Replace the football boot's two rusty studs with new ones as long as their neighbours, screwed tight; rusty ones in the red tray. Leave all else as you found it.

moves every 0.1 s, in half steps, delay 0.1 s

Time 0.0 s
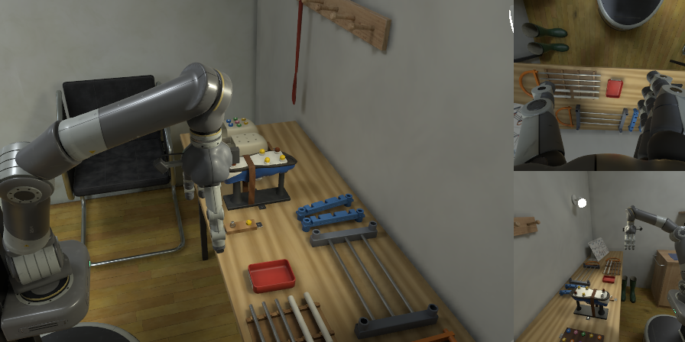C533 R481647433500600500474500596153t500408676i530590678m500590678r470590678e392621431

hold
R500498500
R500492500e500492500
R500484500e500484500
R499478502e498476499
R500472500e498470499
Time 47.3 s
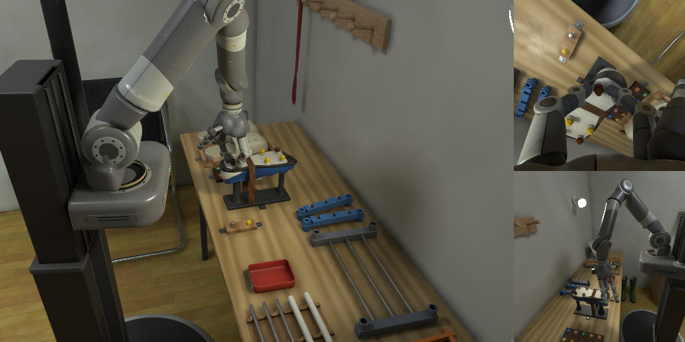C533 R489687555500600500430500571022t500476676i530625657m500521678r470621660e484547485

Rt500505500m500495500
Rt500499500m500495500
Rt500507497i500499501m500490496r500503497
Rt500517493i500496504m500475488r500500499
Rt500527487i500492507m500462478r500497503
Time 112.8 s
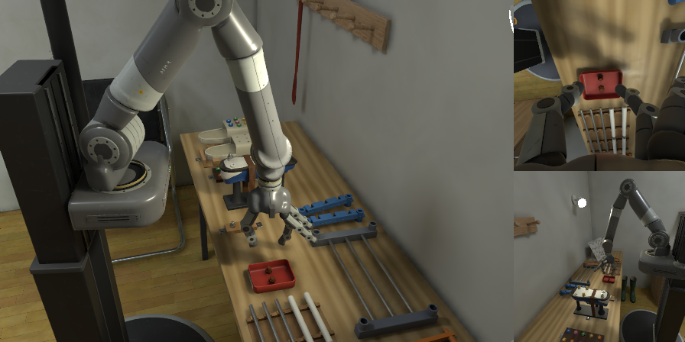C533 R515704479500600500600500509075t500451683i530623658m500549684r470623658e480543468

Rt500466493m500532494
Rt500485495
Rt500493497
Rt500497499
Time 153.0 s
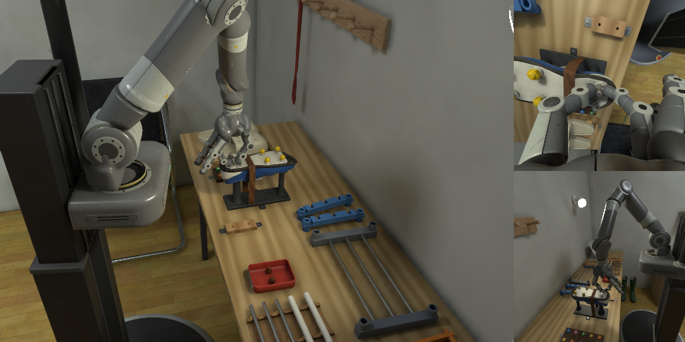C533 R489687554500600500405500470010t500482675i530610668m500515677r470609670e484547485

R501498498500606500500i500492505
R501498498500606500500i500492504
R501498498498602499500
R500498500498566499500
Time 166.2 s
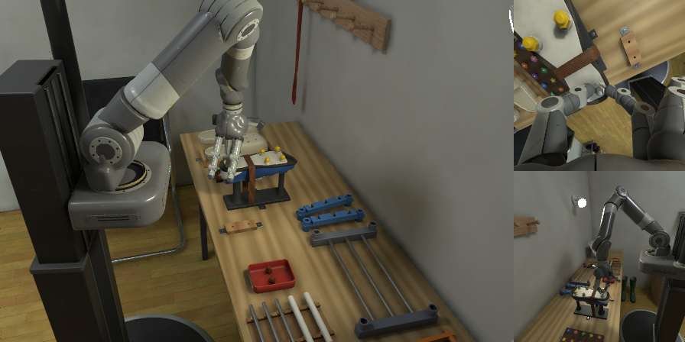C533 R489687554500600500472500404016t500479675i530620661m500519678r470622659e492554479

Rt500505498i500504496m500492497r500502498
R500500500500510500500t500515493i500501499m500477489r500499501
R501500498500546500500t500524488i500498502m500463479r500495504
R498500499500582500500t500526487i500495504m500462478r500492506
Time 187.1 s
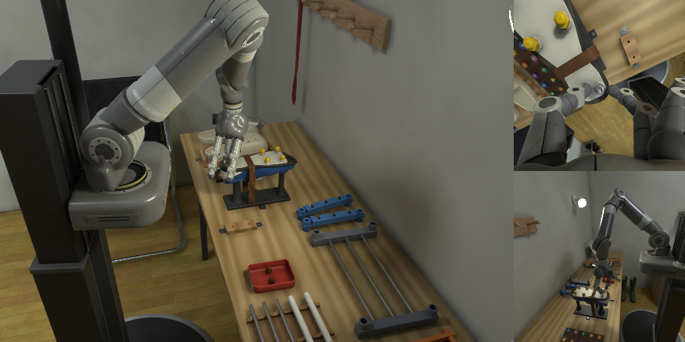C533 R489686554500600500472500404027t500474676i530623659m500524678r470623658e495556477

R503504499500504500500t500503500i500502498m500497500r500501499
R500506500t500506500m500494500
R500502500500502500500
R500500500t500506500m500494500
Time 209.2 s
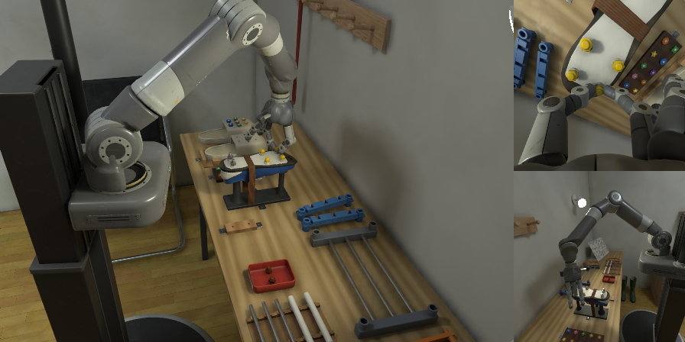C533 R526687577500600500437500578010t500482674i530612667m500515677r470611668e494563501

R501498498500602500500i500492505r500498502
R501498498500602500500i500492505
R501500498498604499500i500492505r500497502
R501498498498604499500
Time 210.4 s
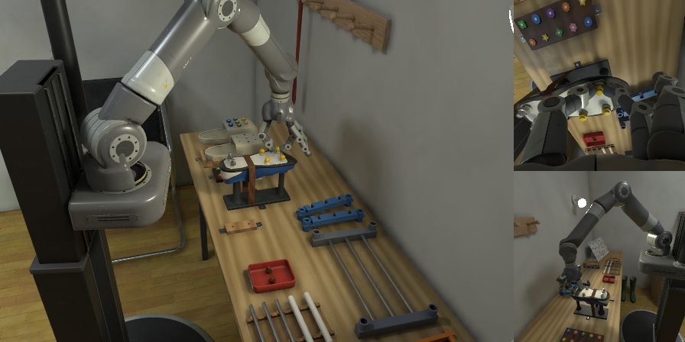C533 R526687577500600500599500484010t500482674i530599675m500515677r470604672e479556516

R499498497500604500500i500497501
R499498497499604502500
R499498497499604502500
R499498497500604500500e478498520
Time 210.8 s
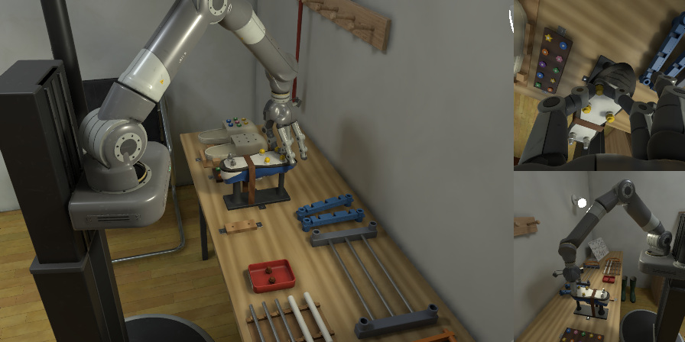C533 R526687577500600500548500412010t500482674i530595676m500515677r470604672e472556523

R499498497500602500500
R499498497500602500500
R498498499500604500500
R498498499500586500500
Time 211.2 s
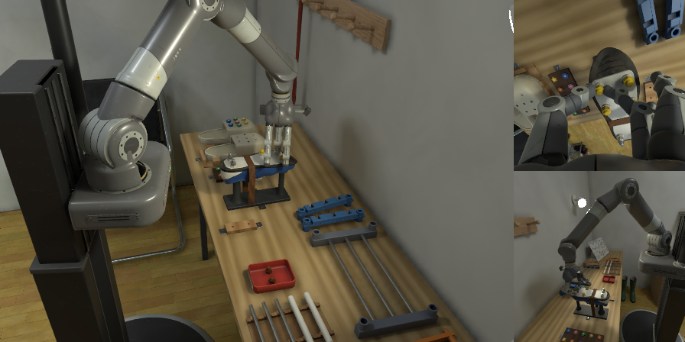C533 R526688577500600500470500405010t500482674i530595676m500515677r470604672e467556528

R498498499500546500500
Rt500515494m500476489
R498498499500496500500t500503499m500495499
Rt500499500m500501500
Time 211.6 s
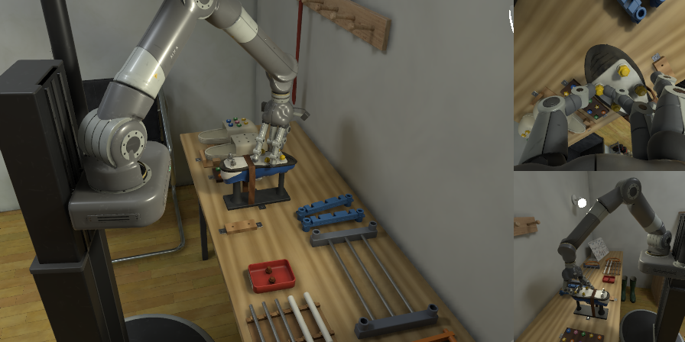C533 R526687577500600500452500413011t500482675i530595676m500515677r470604672e465557529

R498498499t500498500m500502500
R498498499500482500500t500497499m500503499
R498496499500442500500t500497499m500503499
R501496498500410500500t500497500m500503500
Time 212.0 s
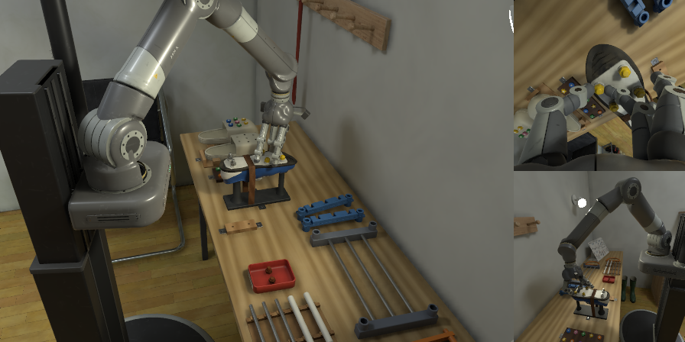C533 R526687577500600500464500407017t500479675i530595676m500518677r470604672e466557529

R503498499500398500500t500498500
R500500500500398500500
R500500500500398500500i500504498m500501500r500503498
R500498500502398501500t500499500i500515492m500502500r500511493
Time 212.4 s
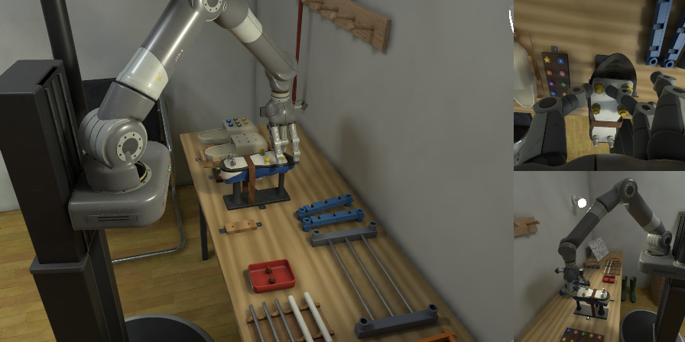C533 R526687577500600499540499408021t500476675i530595676m500521677r470604672e471556524

R500498500502398501500t500498501i500520488m500503501r500515489e532500469
R501500498500398500500i500519488r500515489
R501500498500398500500t500498501i500516489
R498500499499398502500r500507494
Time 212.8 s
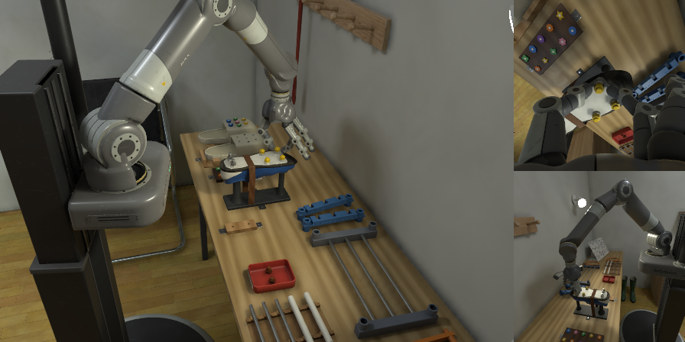C533 R526687577500600500594500465025t500475675i530615664m500523678r470619662e477555518

R498500499499398502500i500506495
R500500500500398500500i500502498
R500500500500398500500i500502498
R500500500500398500500i500504496r500501499
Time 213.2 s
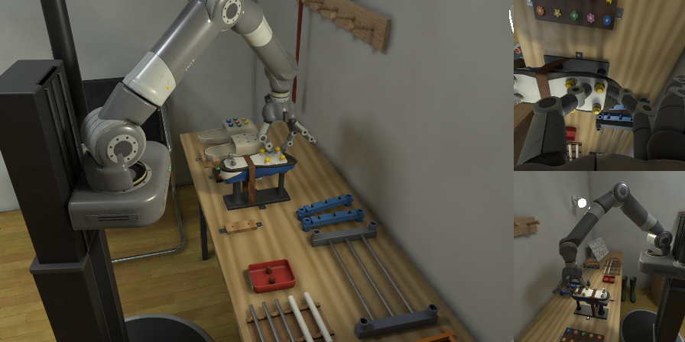C533 R526687577500600500591500542026t500474676i530621660m500523678r470624658e482557513

R500500500500398500500
R501500498500400500500
R501500498500400500500i500503497
R500500500499398502500
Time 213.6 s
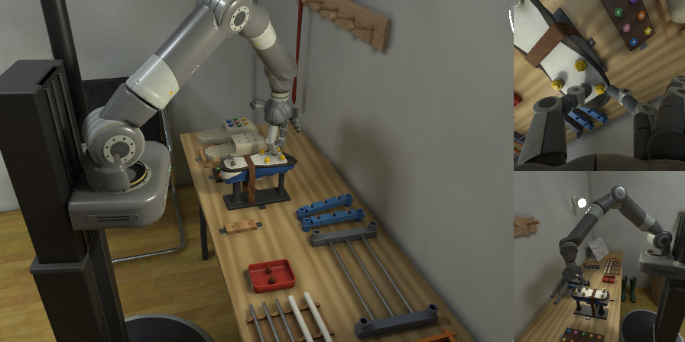C533 R526687577501600500524500597026t500474676i530621660m500523678r470625657e488559507

R500500500499398502500
R500500500500398500500e525514477
R500500500500398500500i500503497
R500500500500398500500
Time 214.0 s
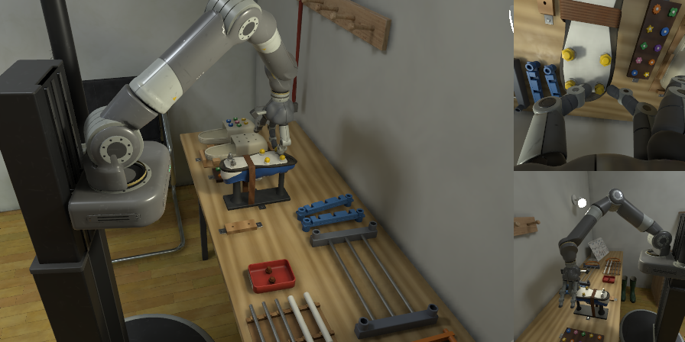C533 R526687577500600500456500590026t500474676i530621661m500523678r470625657e492561503

R500500500500398500500
R498500499500400500500i500503497
R500500500500402500500
R503500499500414500500t500505500i500505495m500495500
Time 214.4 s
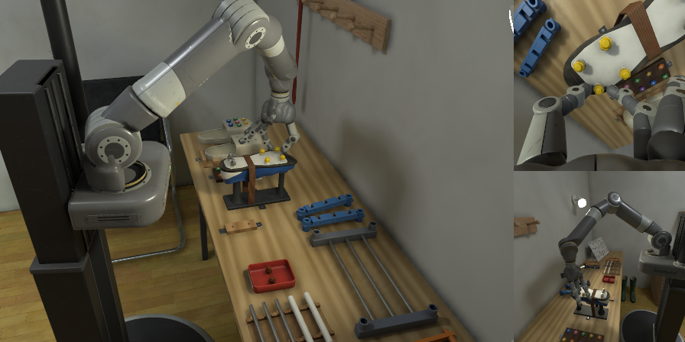C533 R526687577500600500405500532026t500474676i530619662m500523678r470625657e496564499

R500504500500448500500
R500504500500480500500m500495500
Rt500505500m500495500
R500500500500500500500t500505500m500495500
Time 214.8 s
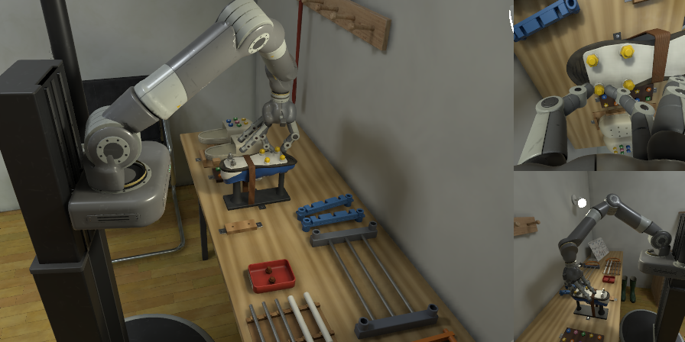C533 R526687577500600500400500498017t500479676i530619662m500519678r470625657e498566498

Rm500499500
Rt500506498i500505496m500489496r500498501
Rt500516493i500502499m500474487r500494505
Rt500525487i500497502m500460477r500493506
R498500499500512500500t500526486i500492506m500460476r500492506
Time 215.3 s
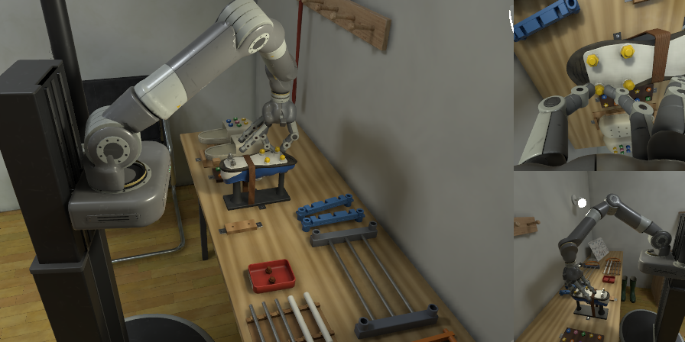C533 R526687577500600500400500498012t500481676i530621661m500516678r470622659e498566498

R500500500500550500500t500526487i500492506m500460477r500492506
R500498500500586500500i500492506r500492506e489490509
R498498499500598500500i500492505r500492505
R500498500500598500500i500492505r500492505
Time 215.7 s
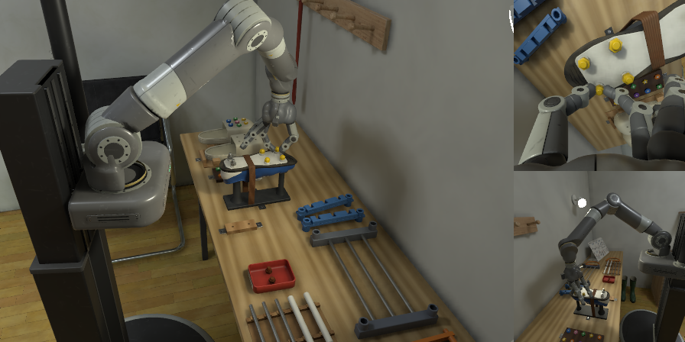C533 R526687577500600500406500534010t500483675i530612667m500516677r470613666e497565499

R500498500500600500500i500493504r500492505
R500498500501604498500i500492504r500492505
R500498500501604498500r500492505
R500498500500602500500i500494503r500492504
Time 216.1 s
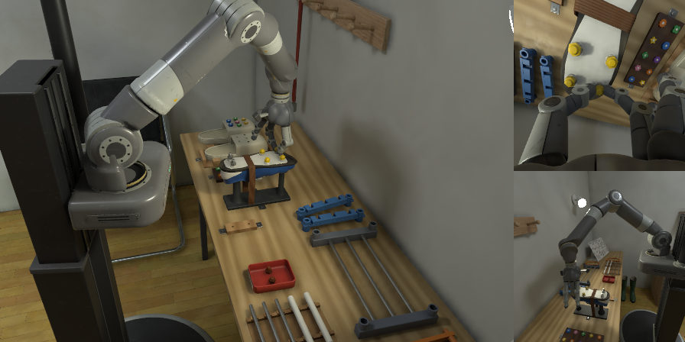C533 R526687577500600500457500590010t500483675i530603672m500516677r470604672e493562503

R500498500500602500500i500494503
R501498498500604500500
R501498498500604500500r500497501e482492517
R501498498500604500500
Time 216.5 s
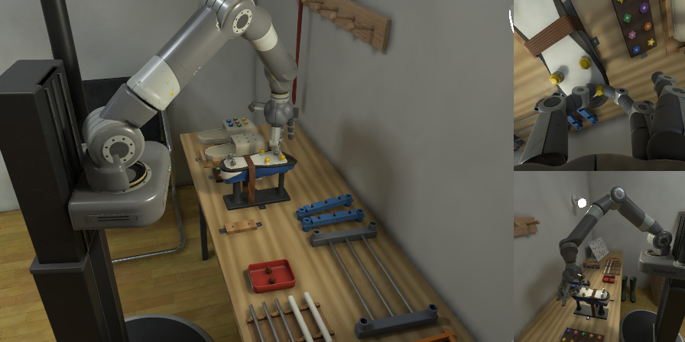C533 R526687577500600501535499594010t500483675i530596676m500516677r470596676e488559508

R501498498500604500500
R501498498500604500500
R501498498499604502500
R501498498499602502500
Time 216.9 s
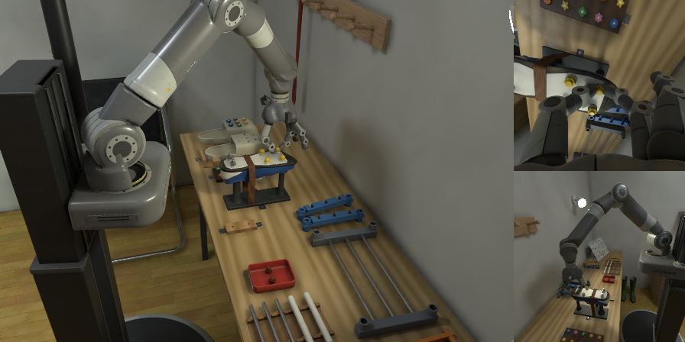C533 R526687577500600500592499539010t500483675i530595676m500516677r470594676e483557512

R499498497500602500500
R499498497498604499500
R499498497498604499500
R499498497500604500500
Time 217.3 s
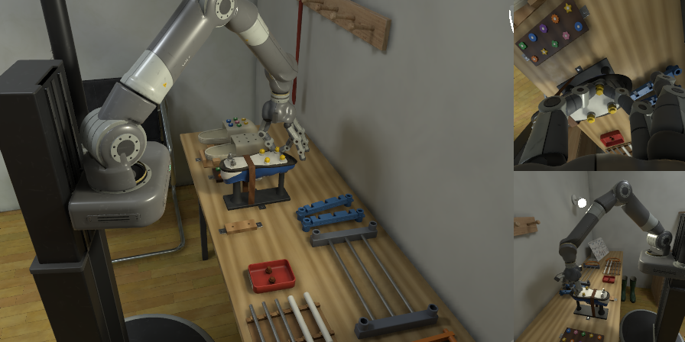C533 R526688577500600500592500461010t500482675i530595676m500515677r470594676e477556518

R499498497500602500500
R499498497500602500500e479498518
R499498497500604500500
R499498497500604500500
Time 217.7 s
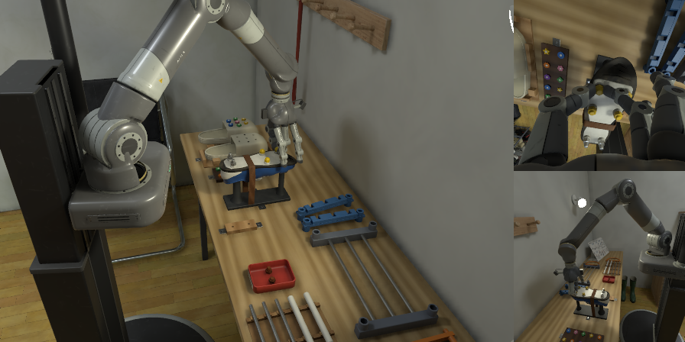C533 R526688577500600500526500403010t500482675i530595676m500515677r470594676e471556524

R499498497500604500500
R498498499500596500500
R498498499500558500500
Rt500520491m500469485
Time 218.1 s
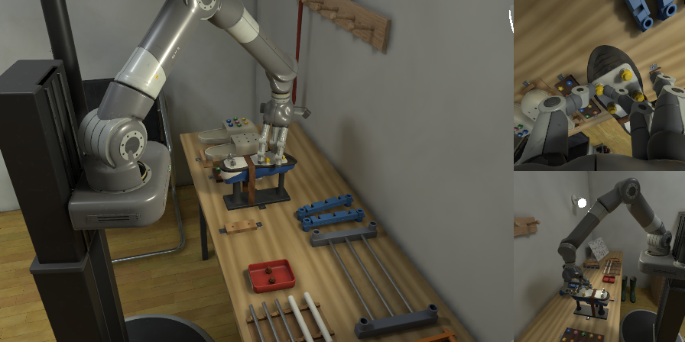C533 R526688577500600500459500409010t500482675i530595676m500515677r470594676e466557529

Rt500507497m500489496
R498498499500496500500t500499500m500501500
Rt500498500m500502500
R498496499500490500500t500497500m500503500
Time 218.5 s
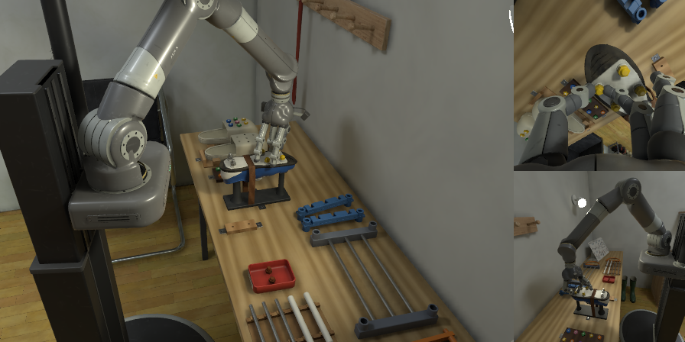C533 R526687577500600500453500412012t500481676i530595676m500516678r470594676e466557529

R498496499500452500500t500496500m500503500
R501496498500412500500t500494500i500514492m500506500r500514493
R503498499500396500500i500519489r500520489
R500498500502394501500t500497500i500524485r500522486
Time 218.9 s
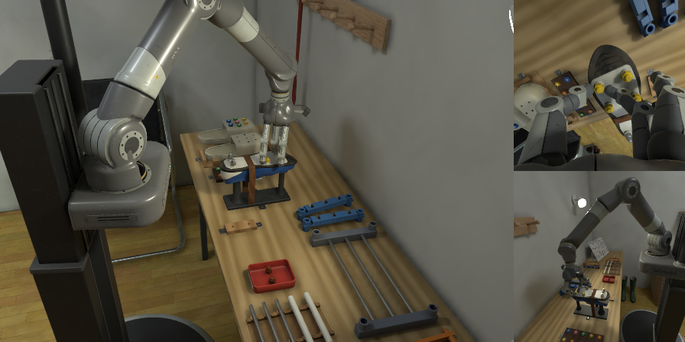C533 R526687577500600499487499401020t500477676i530597675m500520678r470596675e468556527

R500500500502394501500i500517488r500516489
R501500498500394500500i500511491r500512491
R500500500500394500500i500506495r500508494e531502471
R500500500500394500500i500504497
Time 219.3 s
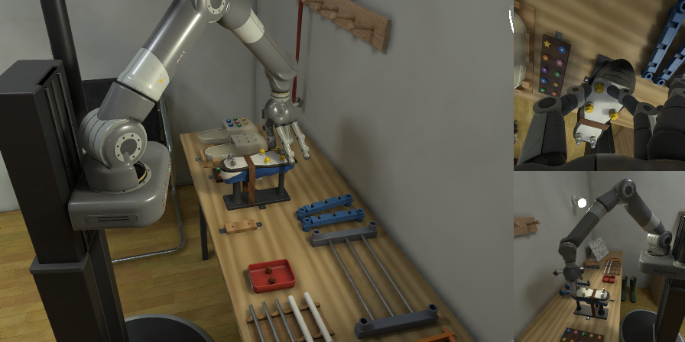C533 R526687577500600500572500431027t500474676i530621659m500524678r470622660e475556519

R501500498500394500500r500502498
R498500499499394502500
R498500499499394502500
R501500498500394500500
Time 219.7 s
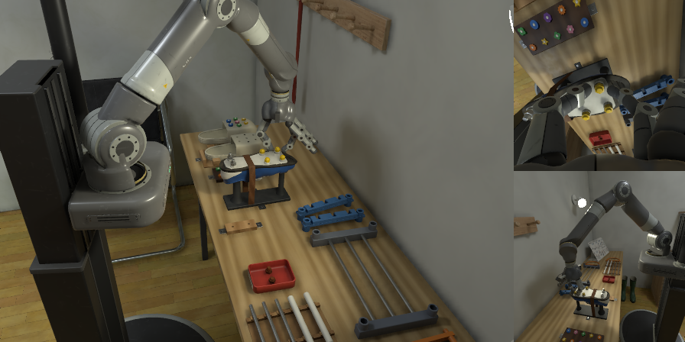C533 R526687577500600500600500496027t500474676i530625657m500524678r470624658e480556515

R500500500502394501500
R500498500500394500500
R501500498500396500500
R500500500499394502500
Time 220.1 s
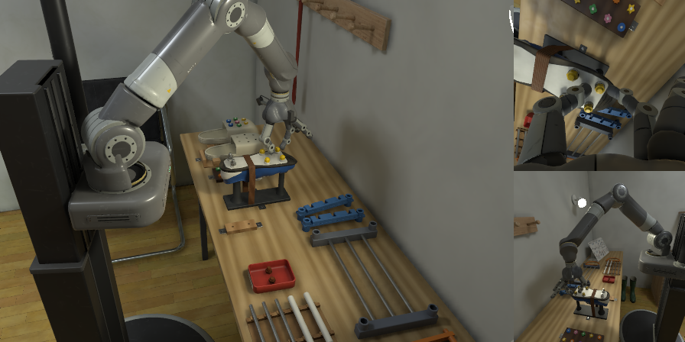C533 R526687577501600500570500571027t500474676i530624657m500524678r470625657e485557510

R500500500499394502500
R500500500500396500500
R500500500500396500500
R500500500500402500500
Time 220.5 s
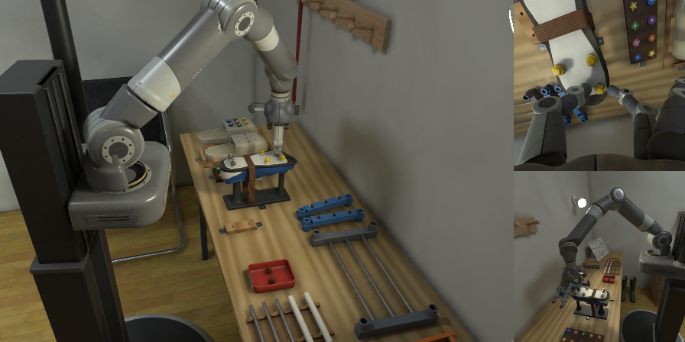C533 R526687577500600500496500600027t500474676i530624657m500524678r470625657e490560505

R500500500500436500500e518510483
R500500500500474500500
hold
hold
